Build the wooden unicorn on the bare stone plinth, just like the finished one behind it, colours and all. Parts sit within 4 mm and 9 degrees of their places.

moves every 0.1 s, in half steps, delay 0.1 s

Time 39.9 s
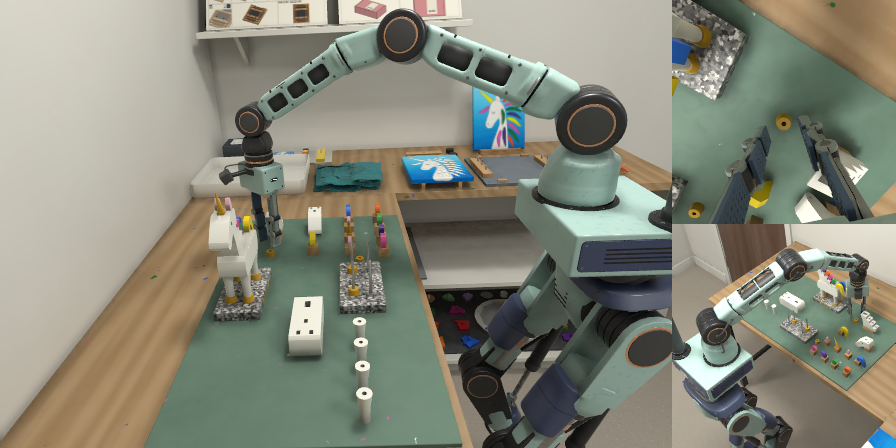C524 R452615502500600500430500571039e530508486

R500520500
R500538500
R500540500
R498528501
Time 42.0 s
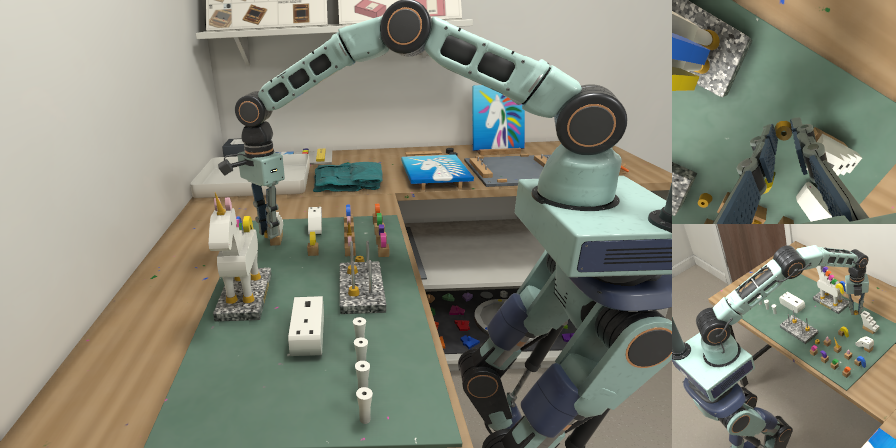C524 R454605500499600500433499574021e533501484

R535460480499512498500e531450497
R546470474499518498500e534446494
R556478468499522498500e539440483
R569480462499526498500e544436475
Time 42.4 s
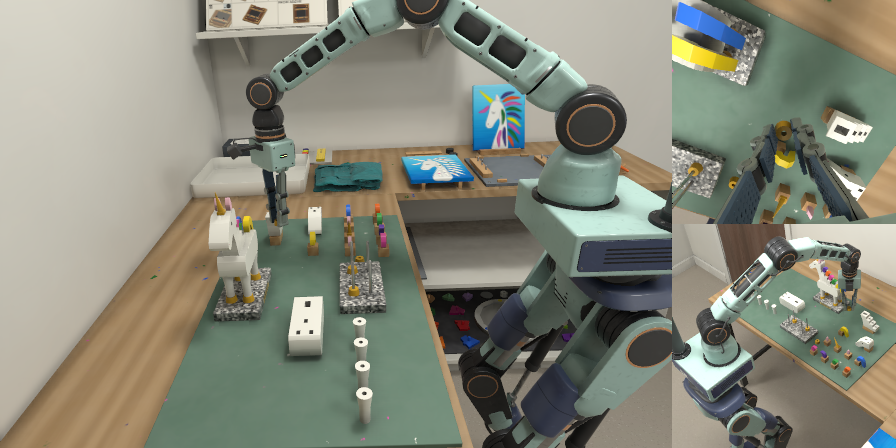C524 R465599494499600500444499583021e540489482

R581480455499532498500
R587478453499534498500
R587478453499534498500
R587480453499534498500
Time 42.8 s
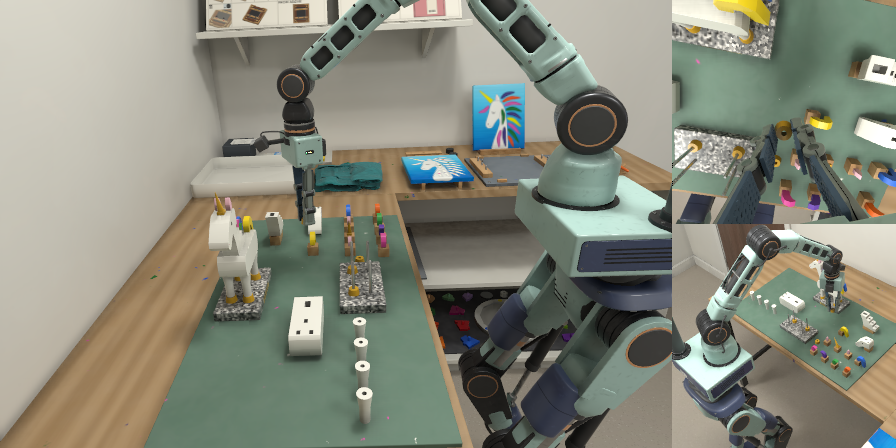C524 R481595485499600500463499593021e552474475

R588482450499534498500
R582486452499532498500
R578492456499530498500
R568500464499526498500
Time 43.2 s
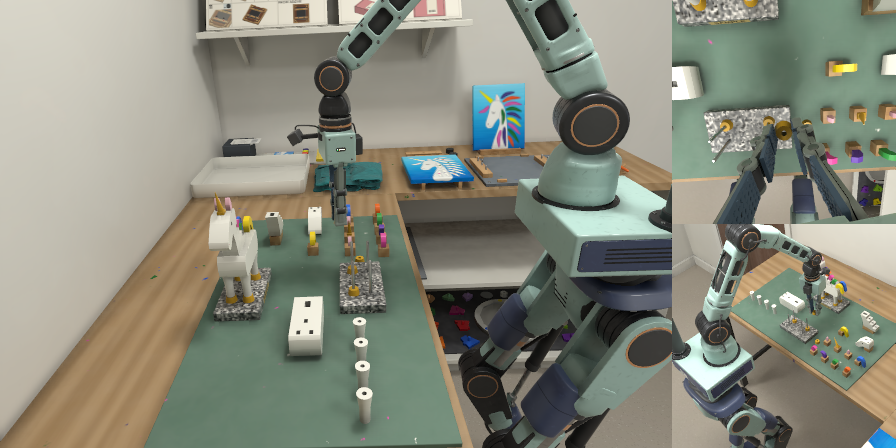C524 R499592475499600500487500599021e565464467

R558508468499522498500
R540516476499516498500
R526522484499510498500
R514524493497506499500
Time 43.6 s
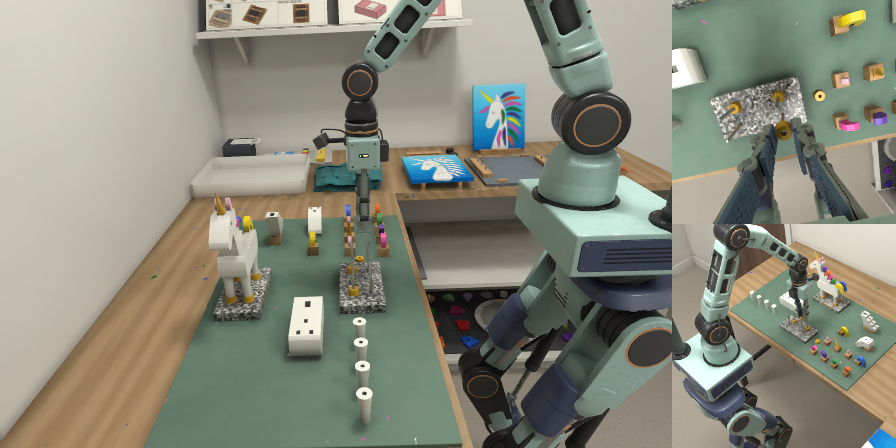C524 R509595469500600500501500600021e569462464

R506524498
hold
R500504500
R500500500
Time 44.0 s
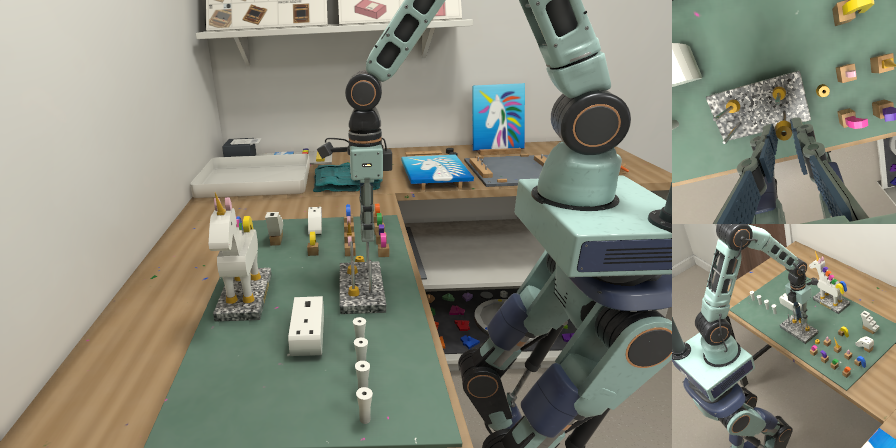C524 R510598469500600499501501600021e568463464

hold
hold
R500504500
R498506501
R498510501502500499500
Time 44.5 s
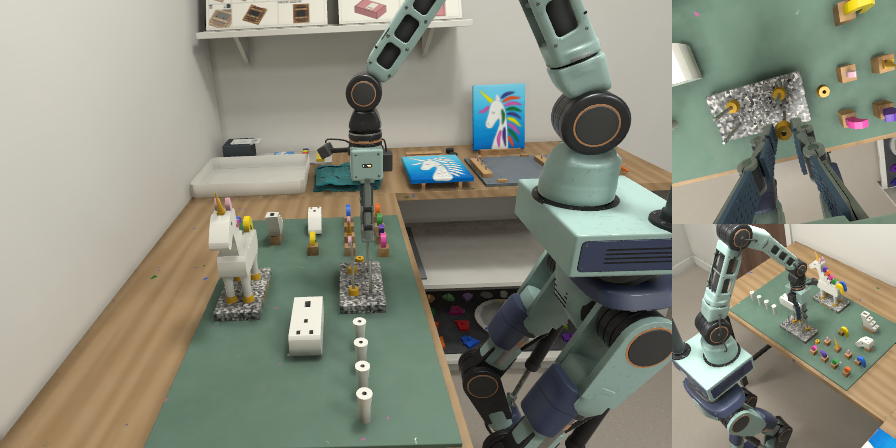C524 R509599469500600499501501600021e567463465

R500510500
R502510499
R500510500
hold
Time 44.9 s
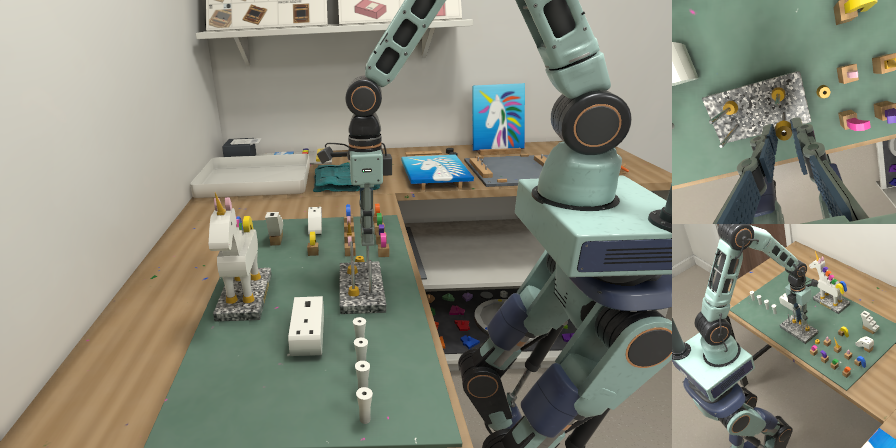C524 R509601469500600500501500600021e565464464

hold
hold
R500514500
R500530500
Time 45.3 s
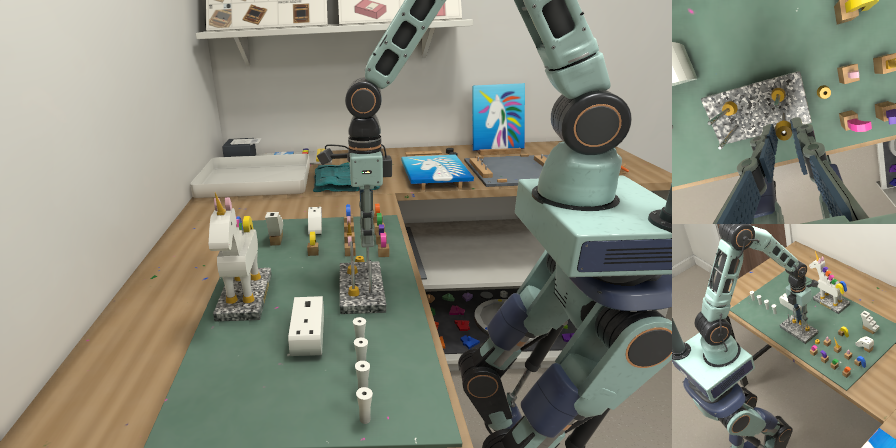C524 R509602469500600500501500600021e564464465

R500546500
R500552500
R500552500
R500548500
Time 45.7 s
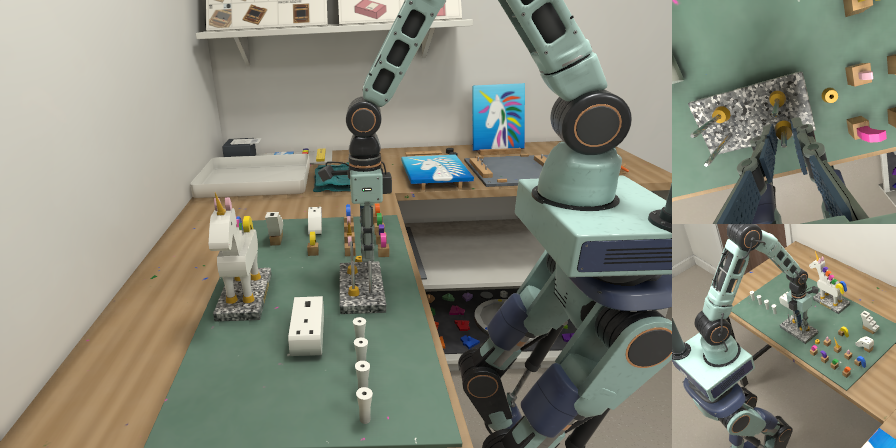C524 R509614469500600500501500600021e557469466

R500536500
R500522500
R500510500
hold
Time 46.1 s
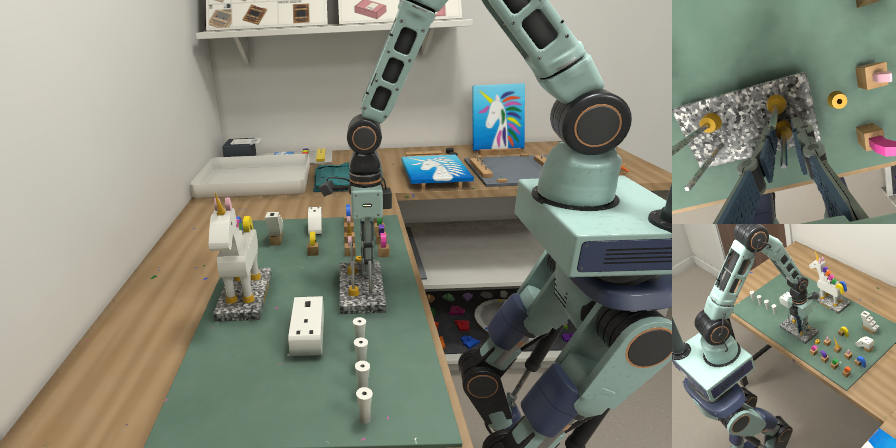C524 R509618469500600500501500600021e553472466

R500502500
hold
R500502500500500500518
hold
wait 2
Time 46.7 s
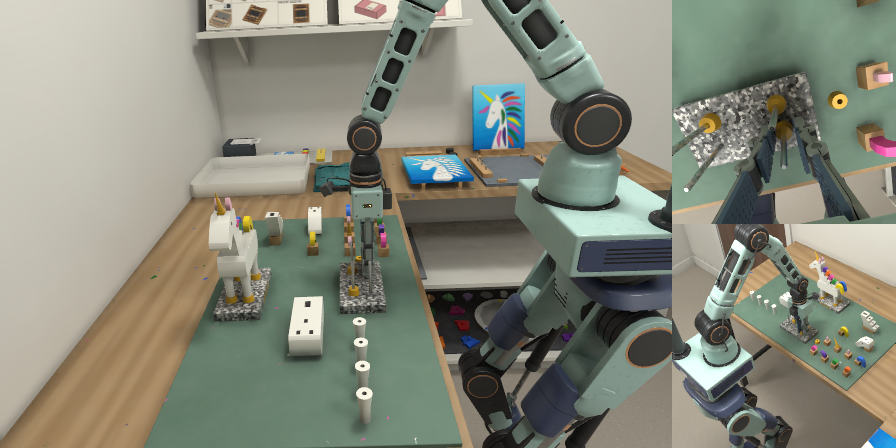C524 R509618469500600500501500600039e553472466

R500498500
R500486500
R500468500
R500444500
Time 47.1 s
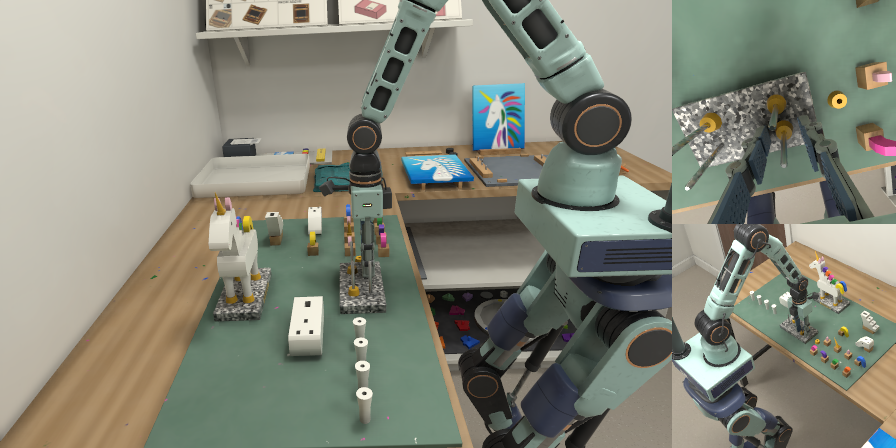C524 R509615469500600500501500600039e555470466

R500426500
R500422504500506500500
R497428510500514500500
R495448515500524500500
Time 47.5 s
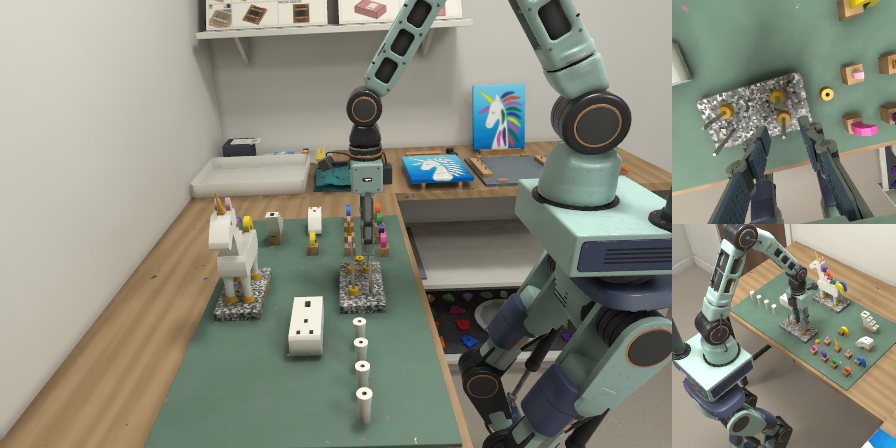C524 R509599470499600500506500600039e567463464

R497468520500532500500
R496486523499536498500
R496496523499538498500
R494502524500538500500
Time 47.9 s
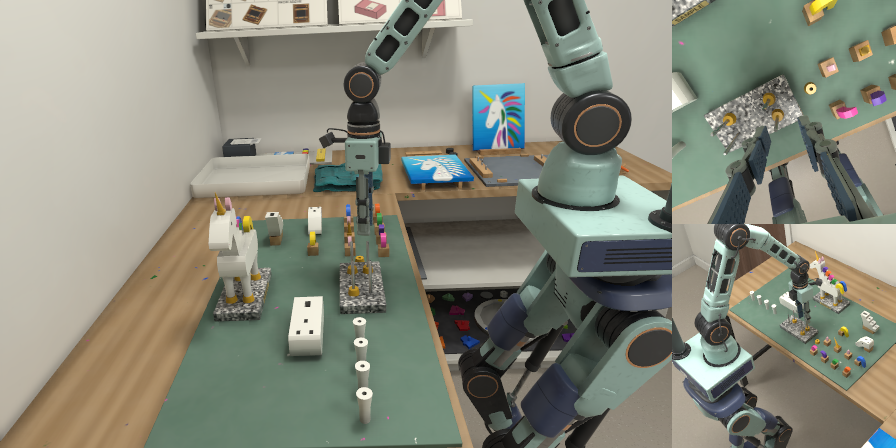C524 R508595474500600500528501596039e569462464

R496504523500536500500
R496506525500536500500
R494510524500536500500
R494512524501538502500
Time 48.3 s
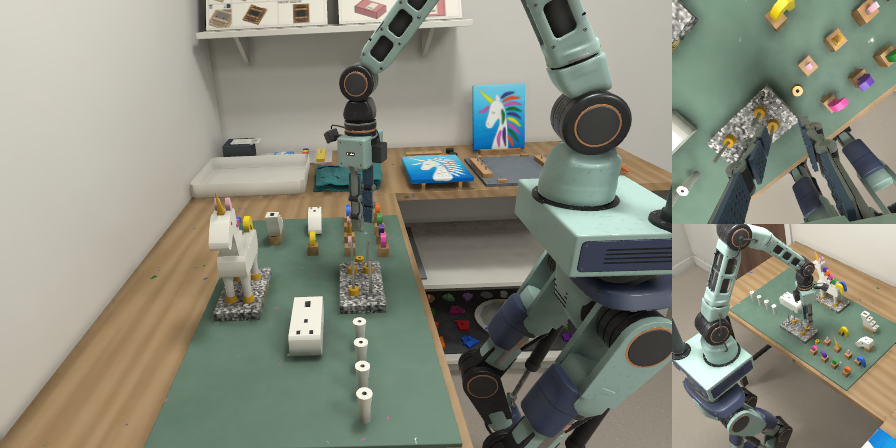C524 R507596480500600499556501583039e566463465

R496514523502538499500
R498516524502538499500
R496518523500536500500
R496526523500536500500
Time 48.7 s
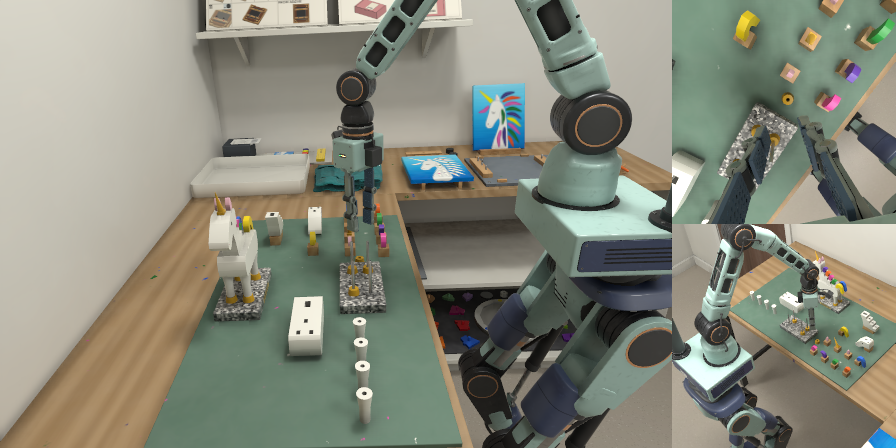C524 R507599484500600500575500566039e563465465

R496538523500534500500
R497554514501522502500
R498564507501510502500
R501554502
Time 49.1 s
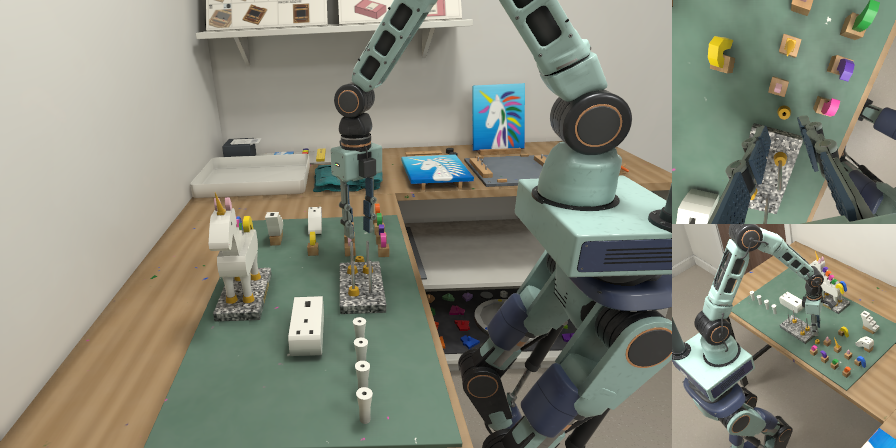C524 R506610488499600500587501549039e555471467

R500534500500500500500
R499516498
hold
R500500500
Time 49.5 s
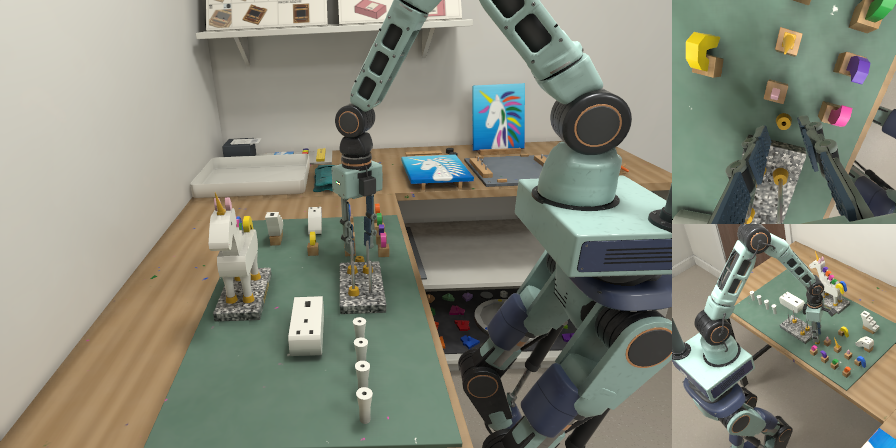C524 R506615488500600500587501549039e552473468

hold
R500504500
R500520500
R500536500
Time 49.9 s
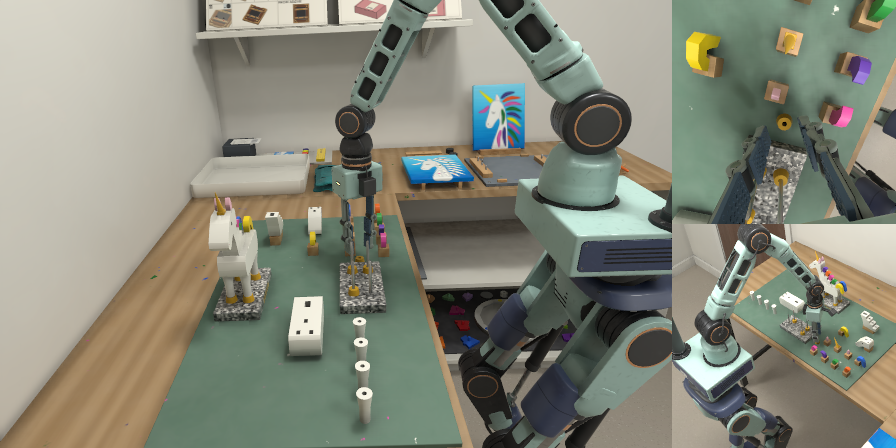C524 R506617488499600500587501549039e551474469

R501540502
R501530502
R502514499
hold
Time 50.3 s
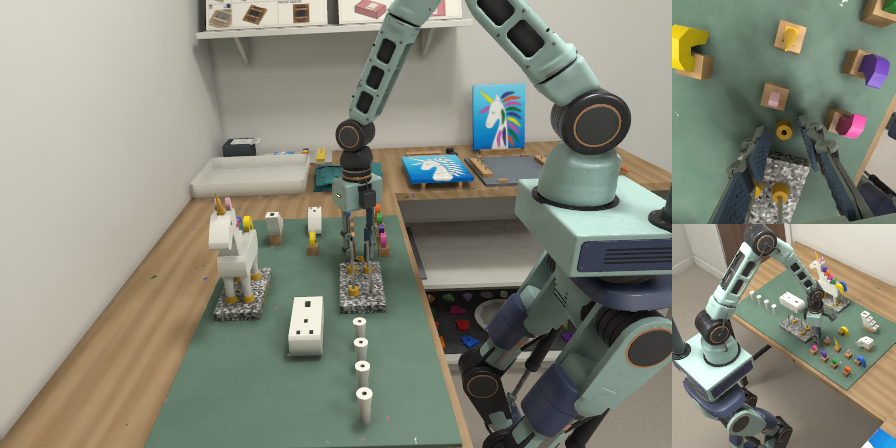C524 R506623489499600500587501549039e547478470

hold
hold
R500500500500500500477
hold
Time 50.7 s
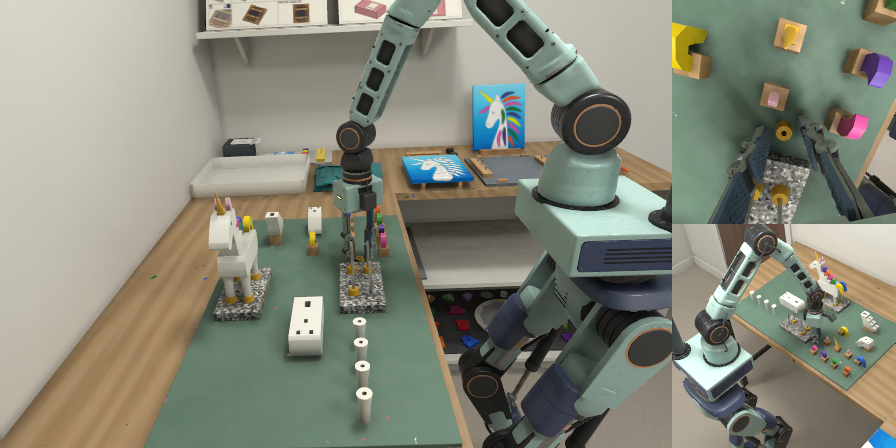C524 R506623488499600500587501549032e547478470

hold
hold
hold
hold
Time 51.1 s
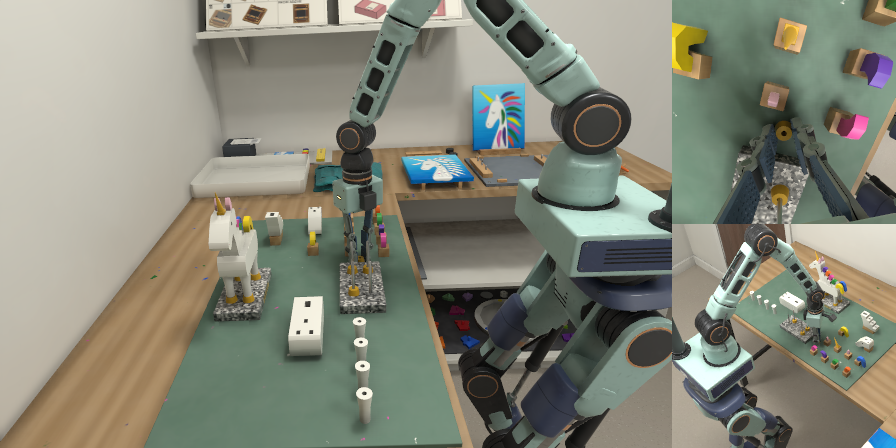C524 R506623488499600500587501549021e547478470

R500498500500500500494
R500488500
R500472500
R499452498
R500440496500498500500
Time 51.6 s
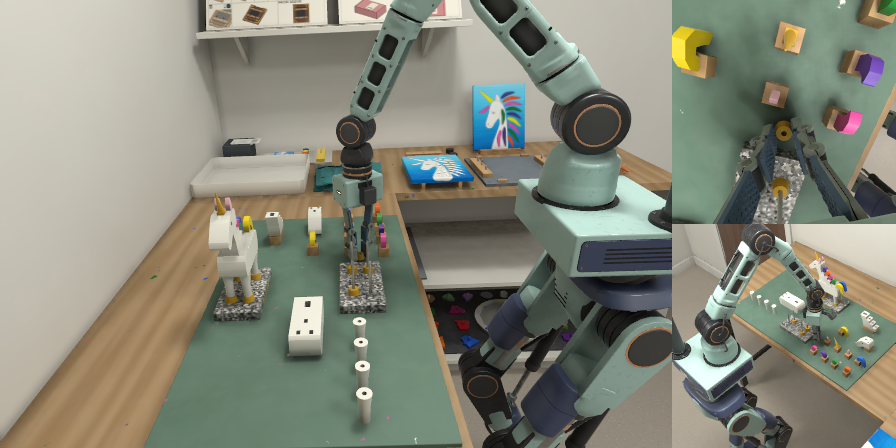C524 R506617488499600500587501549021e550474469

R500438489502492499500
R502438482500486500500
R503442473499480498500
R505448466499474498500
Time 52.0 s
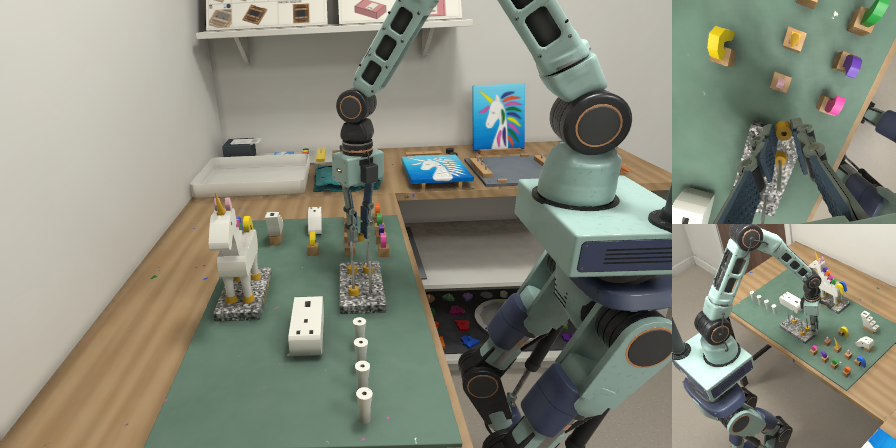C524 R506604485499600500582501557021e560467465

R504456458499470498500
R504462454500466500500
R504472454500466500500
R504478454500464500500
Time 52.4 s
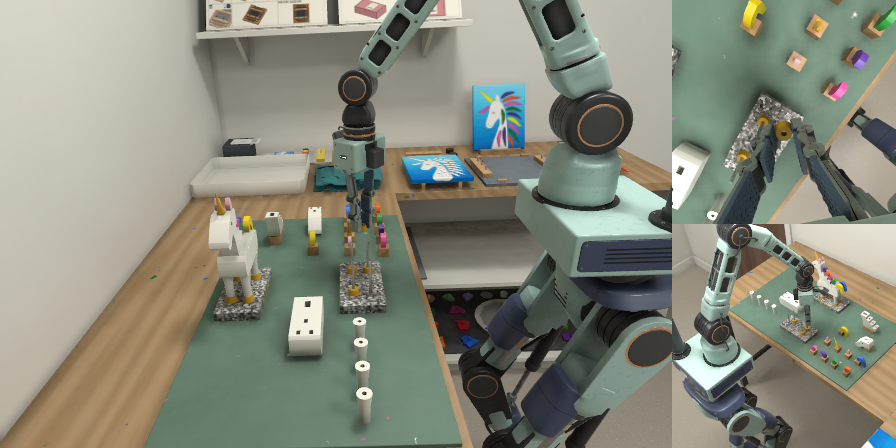C524 R507596475499600500566500575021e567463461

R502482454499464498500
R504486454499464498500
R504488454500466500500
R504490454498466501500
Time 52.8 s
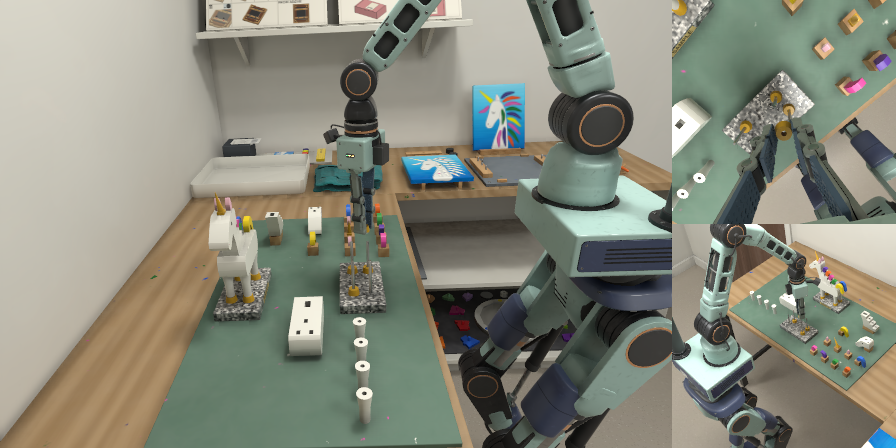C524 R508592465500600500543500590021e570461459

R504492454498466501500
R504496454500466500500
R503500452500466500500
R503506456499466498500
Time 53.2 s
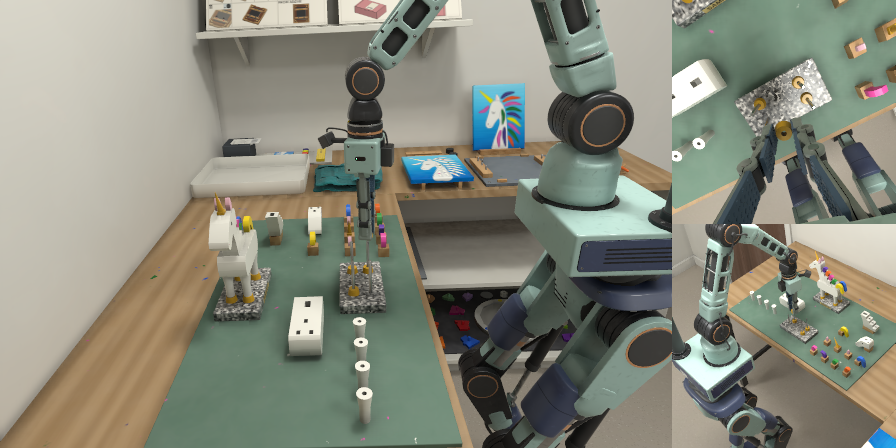C524 R509591454499600500515500599021e572460457

R502518461497470499500
R502528471498478501500
R502530482500488500500
R502524493
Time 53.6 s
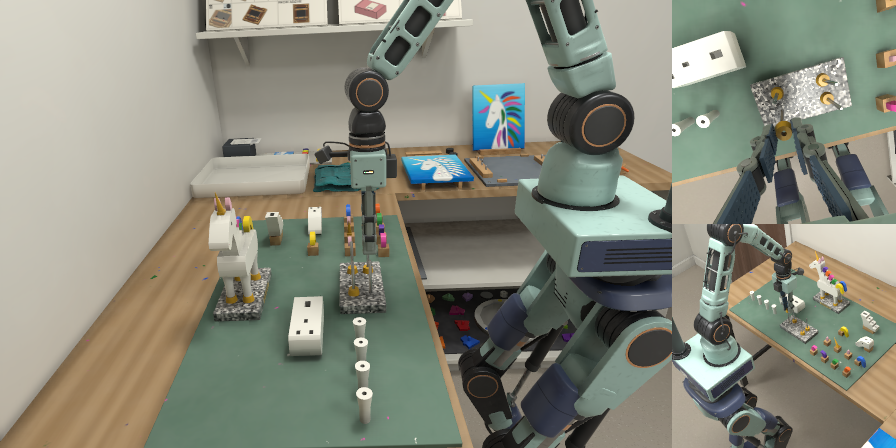C524 R509596448500600500502500600021e568462455

R500514500
hold
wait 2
R502502499500498500500
R502504499
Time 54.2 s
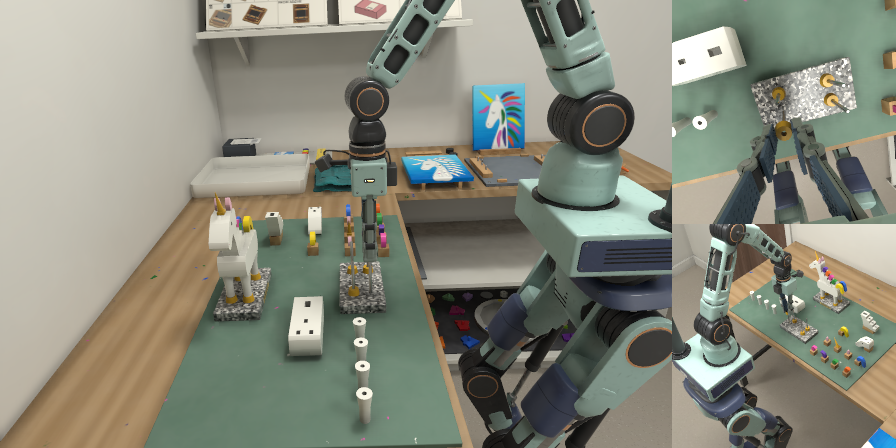C524 R509598448500600500502500600021e567463455

R500508500
R500510500
R500510500
R500510500501500502500
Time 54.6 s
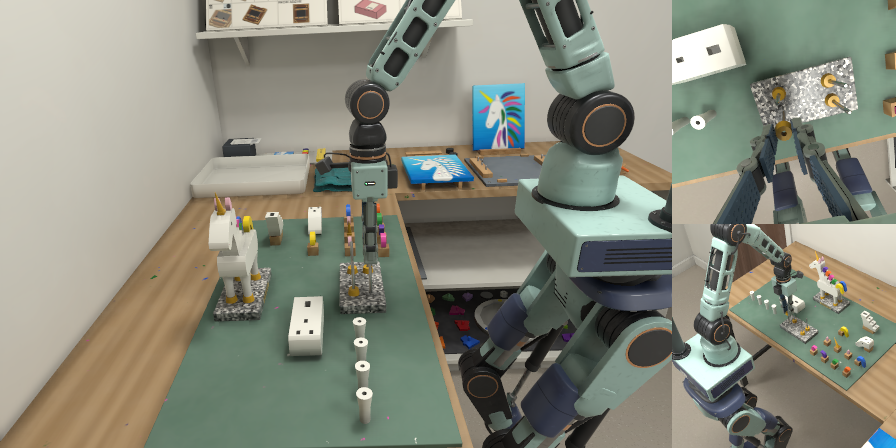C524 R509600448500600500501500600021e566463455

R500508500
R500504500
hold
hold
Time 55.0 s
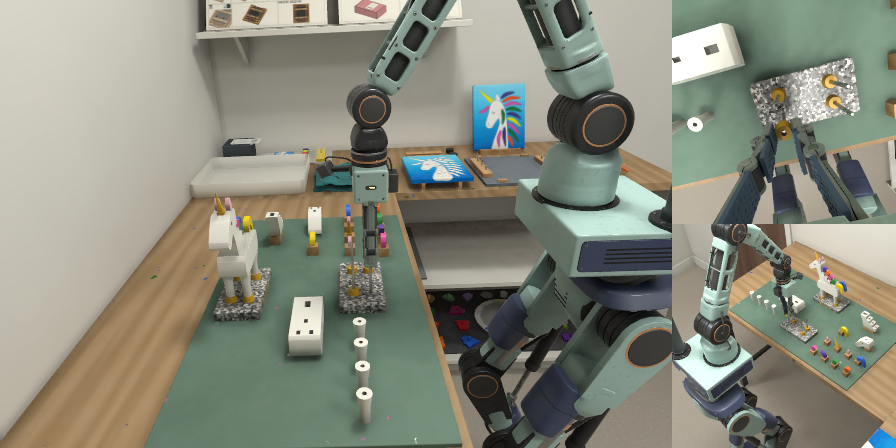C524 R509601448499600500501500600021e565464455

R500514500
R500530500
R500544500
R500552500
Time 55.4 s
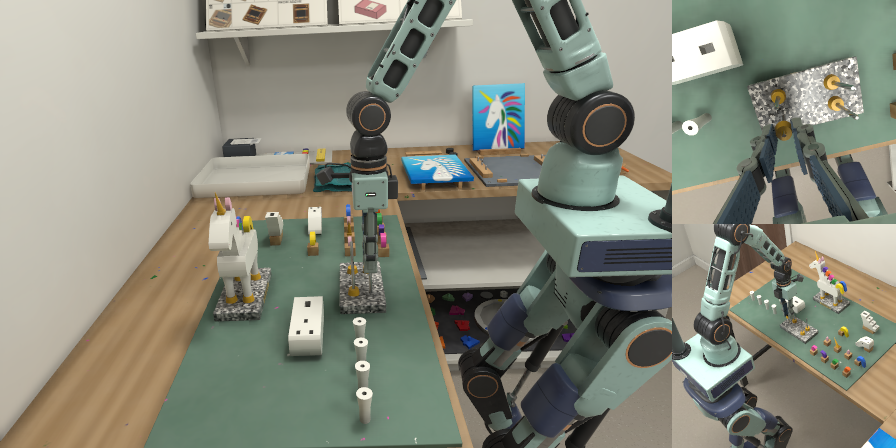C524 R509607448499600500501500600021e561466455

R500552500
R500546500
R500536500
R500522500
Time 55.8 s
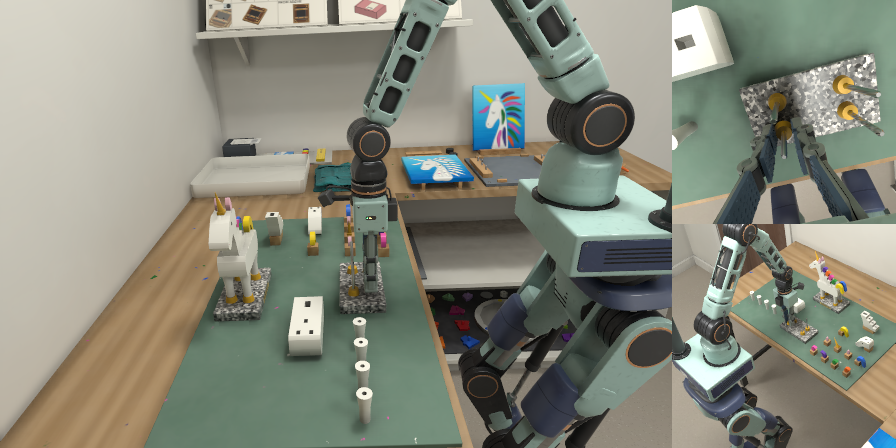C524 R509617448499600500501500600021e553471454

R500510500
hold
R500500500
hold
R500500500500500500518
hold
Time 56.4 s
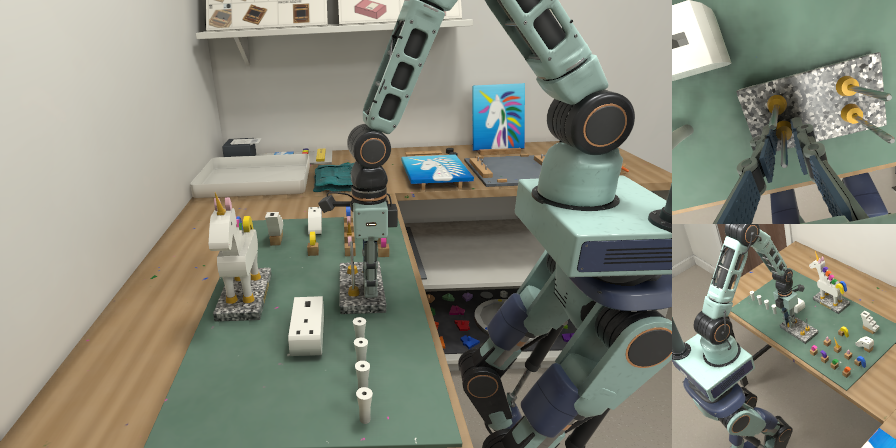C524 R509618448499600500501500600021e552472454

hold
hold
R500498500
R500486500
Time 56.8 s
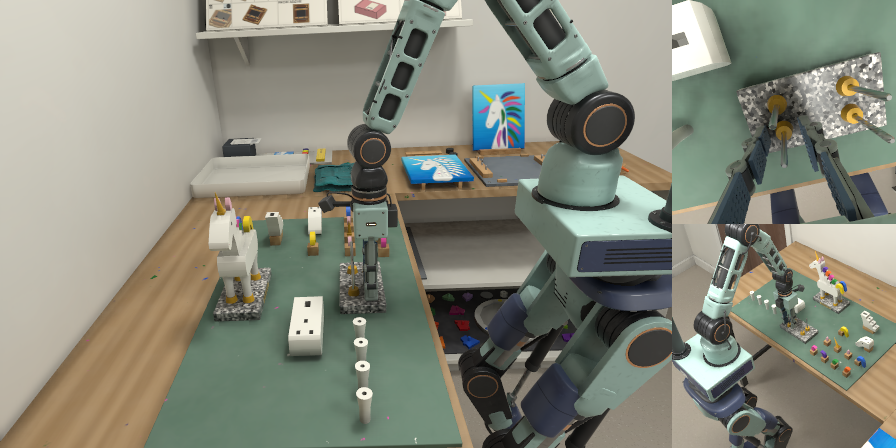C524 R509618448499600500501500600039e552472454

R500468500
R500444500
R502428499
R500428494
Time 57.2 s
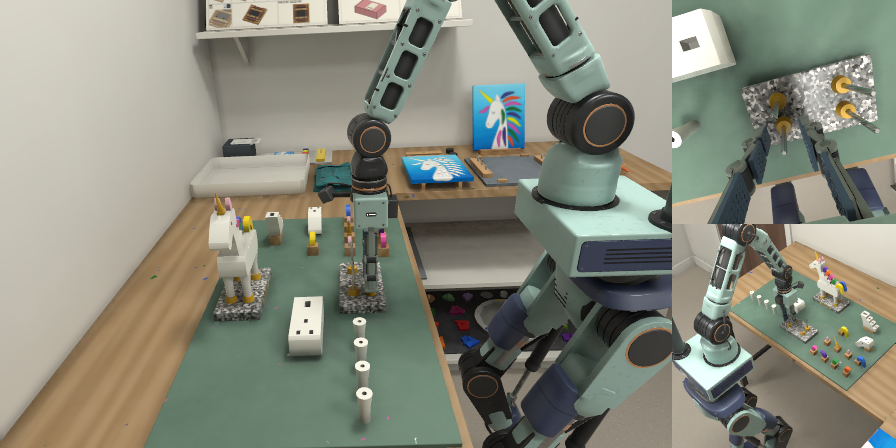C524 R509607448499600500501500600039e561466455

R497438486
R493456470
R490474455
R484488435
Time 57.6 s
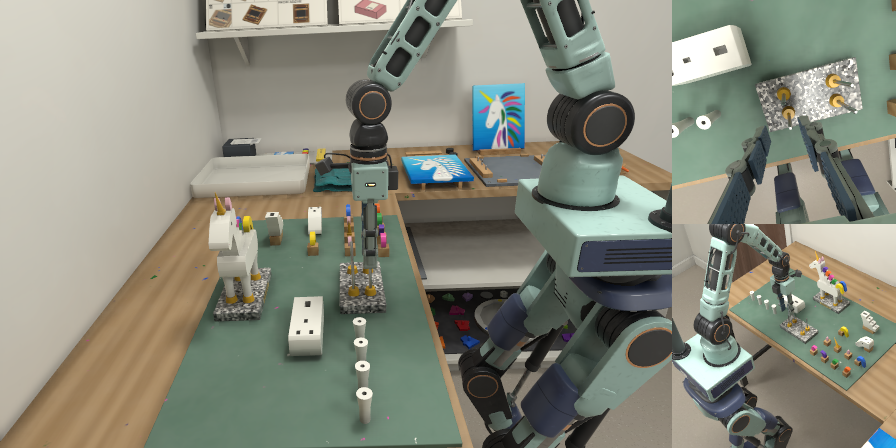C524 R508597442499600500501500600039e567463453

R483500421
R482510413
R482518413
R485524425e466524472
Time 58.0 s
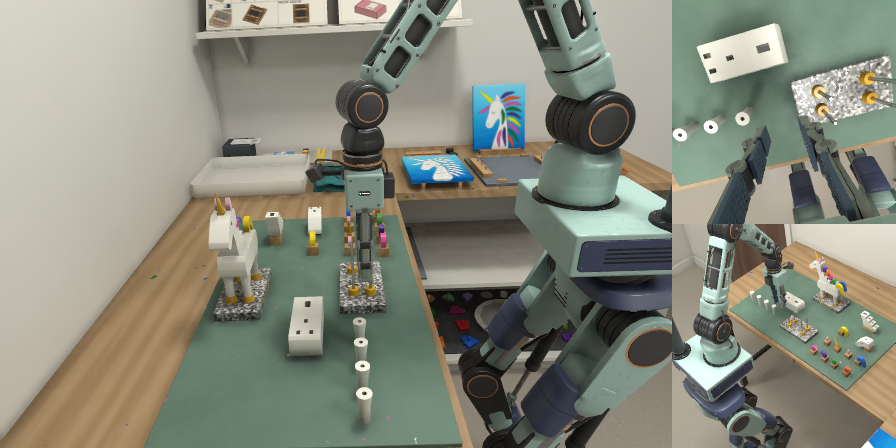C524 R505598426499600500501500600039e562466445

R487530441
R491536465
R497542480
R499550492
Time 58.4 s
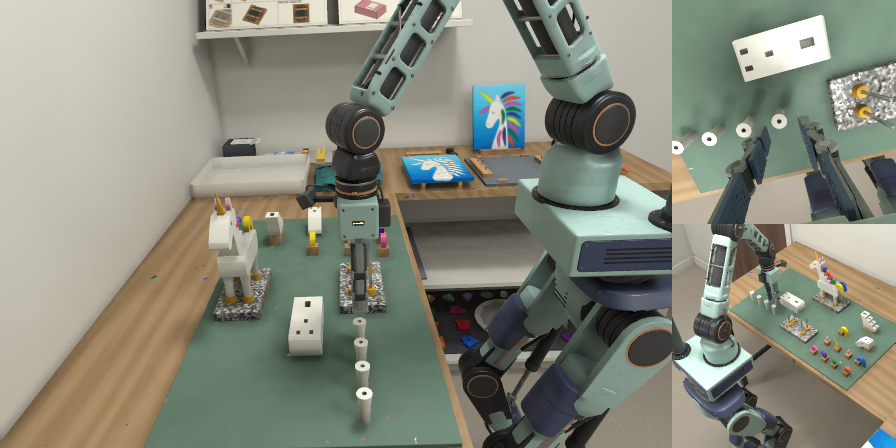C524 R502606415500600500501500600039e555471441

R499556498
R498546501
R501532502
R500514500
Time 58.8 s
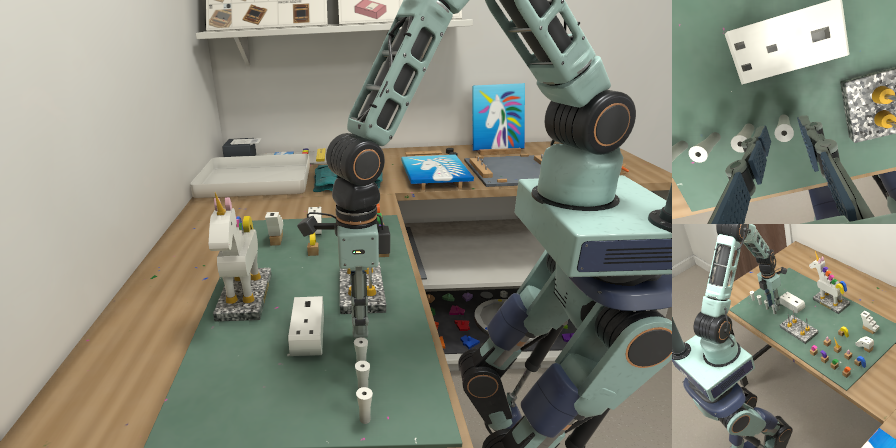C524 R502616415500600500501500600039e550476439

R500506500
hold
hold
R500498500500500500476
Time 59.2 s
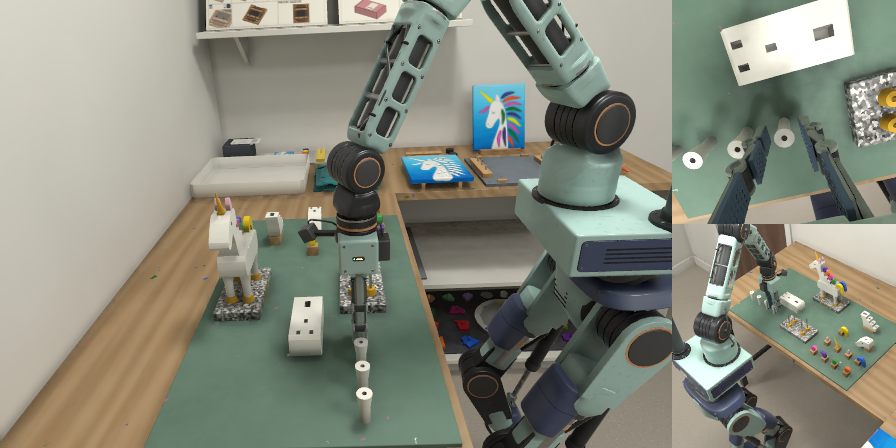C524 R502617415499600500501500600039e549477438

hold
R500500500
hold
hold
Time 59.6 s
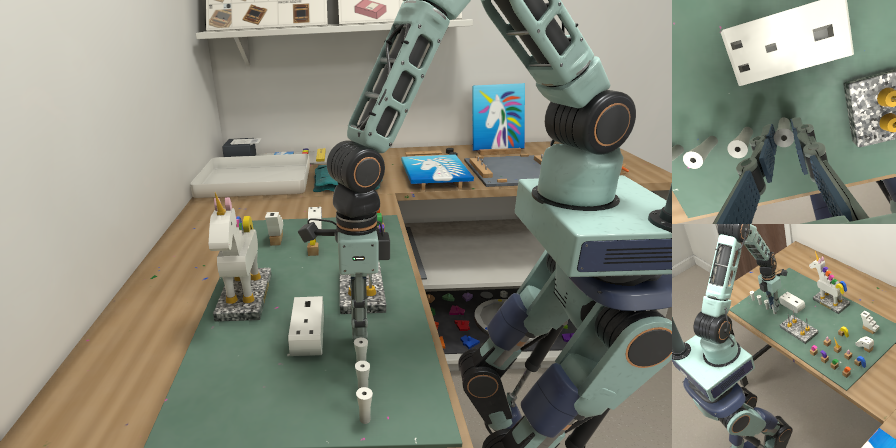C524 R502616415499600500501500600021e549476438

hold
R500498500
R500486500
R501468502
R500450513
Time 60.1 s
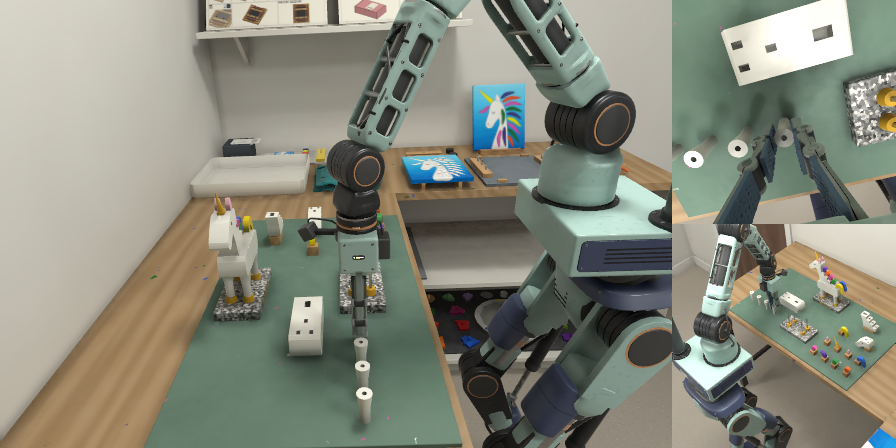C524 R502613415499600500501500600021e551475439

R500440528
R497432550
R496430570
R495434583
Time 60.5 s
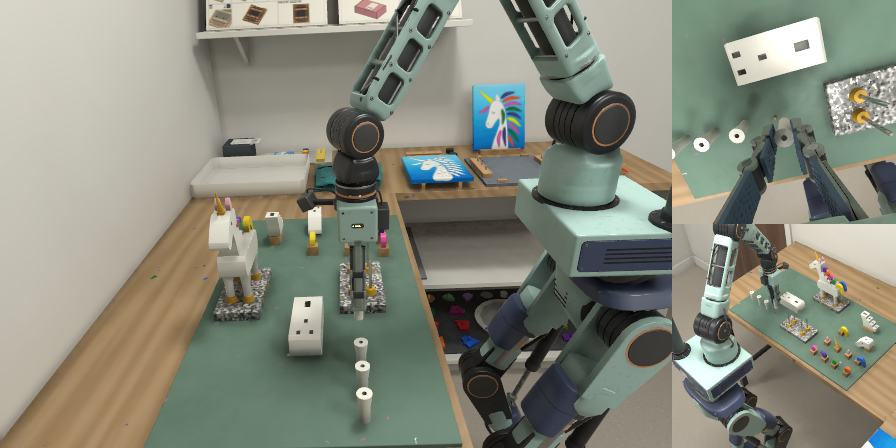C524 R502599425499600500501500600021e560467447

R496440587
R497450582
R497464572
R497484555
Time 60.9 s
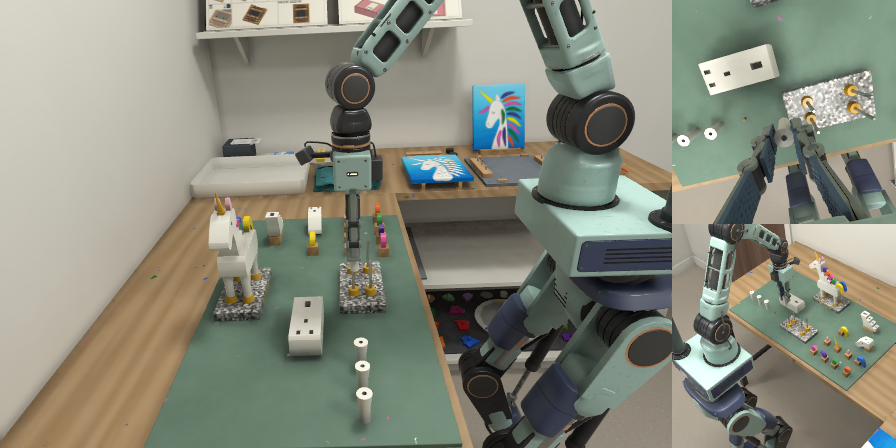C524 R501589441499600499501501600021e568462455

R498502539
R498518522
R499524509
R501516502
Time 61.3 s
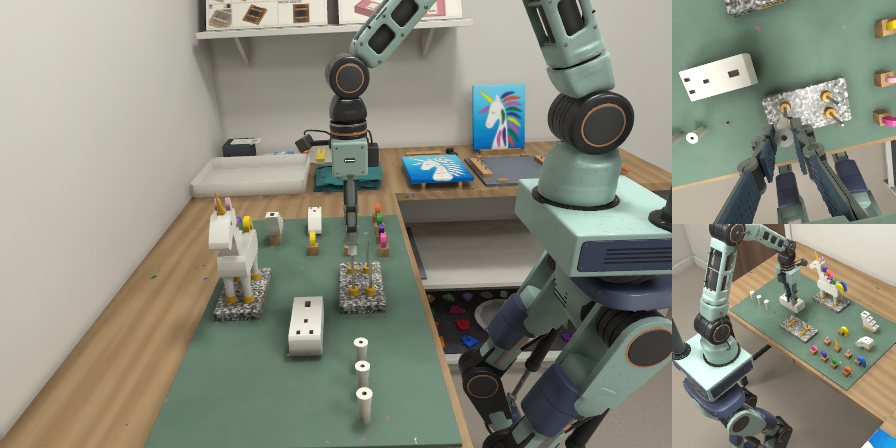C524 R501590448499600500501500600021e566463456

hold
R500500500
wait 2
R500502500
R500506500
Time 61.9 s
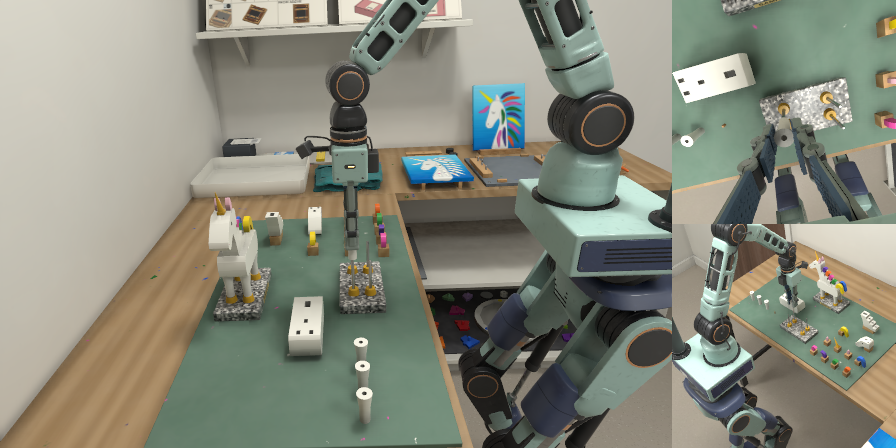C524 R501592448499600500501500600021e566463456

R500510500
R500510500
R500510500
R500510500
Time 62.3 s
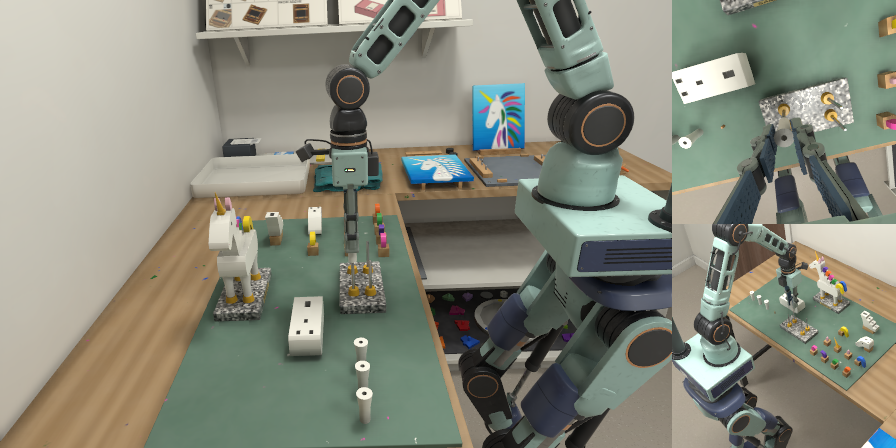C524 R501594448499600500501500600021e565464456

hold
hold
hold
R500516500
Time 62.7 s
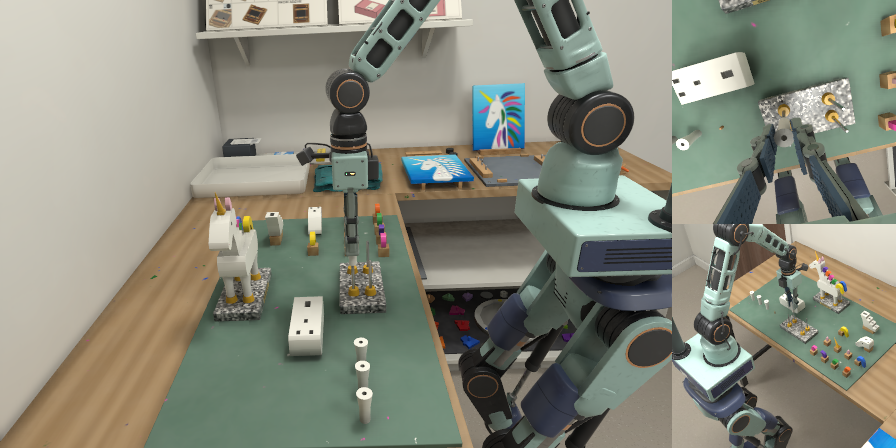C524 R501594448499600500501500600021e564464456

R500534500
R500552500
R500558500
R500550500
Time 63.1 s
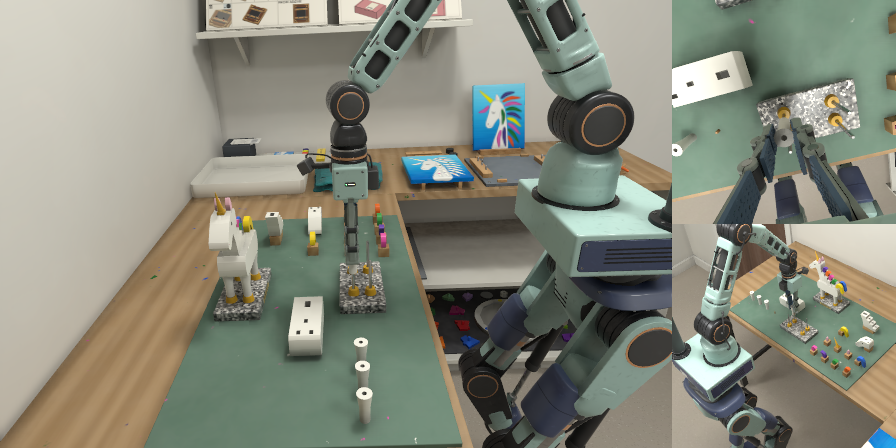C524 R501603448500600500501500600021e558468456

R500532500
R502514499
hold
R500500500
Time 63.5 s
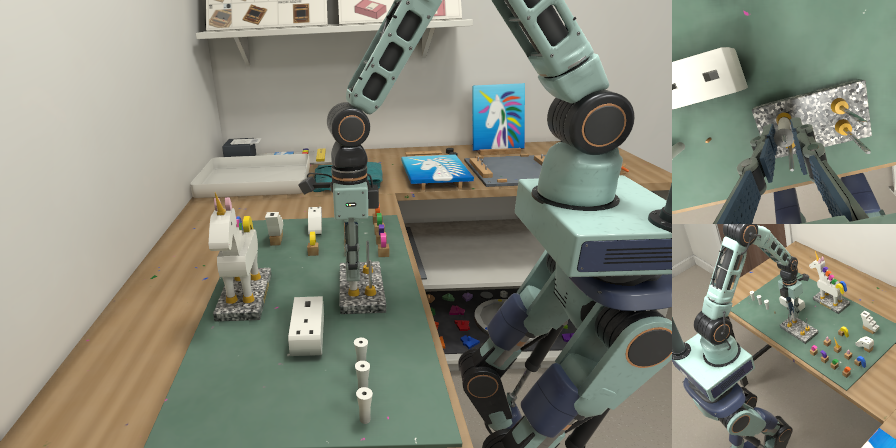C524 R501609448499600500501500600021e555470456

hold
R500500500500502500519
hold
R500500500500500500500
hold
